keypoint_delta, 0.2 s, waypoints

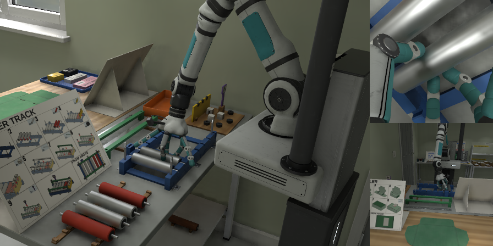R -14 705 1226, -16 95 -26, 41 31 86, 34, tips 0 -26 146, 111 -36 130, 11 22 145, -12 22 145, -111 -36 130. Base. Camera 756, 3 42 91, 100 -7 0

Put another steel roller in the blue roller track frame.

R500500500498498496502501504t500500500i499500501m501500500r499500500l500500500
